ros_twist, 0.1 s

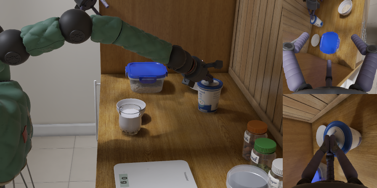R 848 55 127, 65 54 -54, 35 -84 -41, 2. L 445 314 290, 54 -66 -53, -84 -49 -24, 102. Camera 484 -1350 716, 7 91 -42, 100 -7 2

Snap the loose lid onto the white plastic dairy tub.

right_twist: {linear: {x: 0.017, y: -0.020, z: 0.165}, angular: {x: 0.00, y: 0.00, z: 0.00}}
right_gripper: {position: 0.042}
left_twist: {linear: {x: 0.006, y: 0.000, z: -0.003}, angular: {x: 0.00, y: 0.00, z: 0.00}}
left_gripper: {position: 0.102}
